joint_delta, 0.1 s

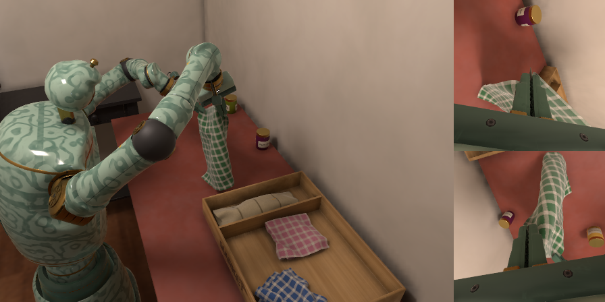R joints 152 25 -107 81 -86 97 112, 571 -94 323, 31 20 -93, -95 0 -31, 2. L joints 112 41 -71 125 93 -100 -19, 556 95 226, 72 -28 -64, 41 -57 71, 2. Torso joints 197. Base. Camera 239 -1020 906, 28 75 -60, 93 -35 -1

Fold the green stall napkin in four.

R518468491478488519499499 L458506501521437533569499 B500500500
